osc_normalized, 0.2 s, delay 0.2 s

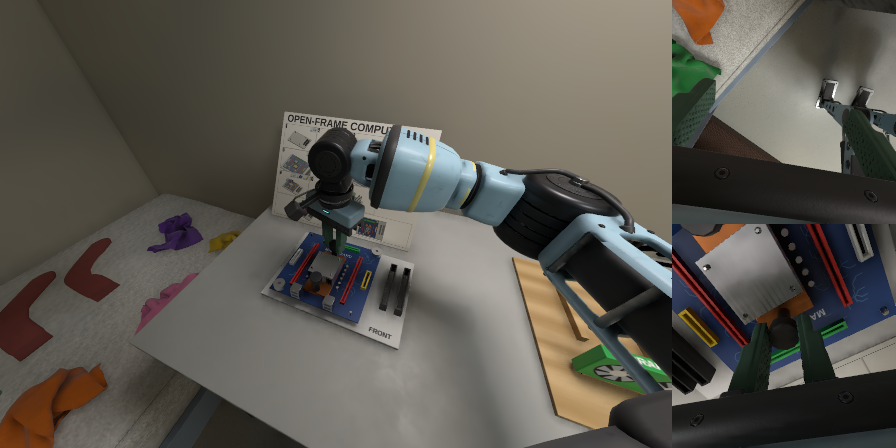R 563 -70 80, 0 0 -100, 77 64 0, 23. L 358 460 102, -1 0 -100, 0 -100 0, 110. Base. Camera 220 -14 443, 74 -13 -66, -17 -99 0

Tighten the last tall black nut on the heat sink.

[0.000, -0.001, 0.000, 0.012, 0.006, -0.625, 0.67, 0.000, 0.000, 0.000, 0.000, 0.000, 0.000, -1.00, 0.000, 0.000, 0.000]
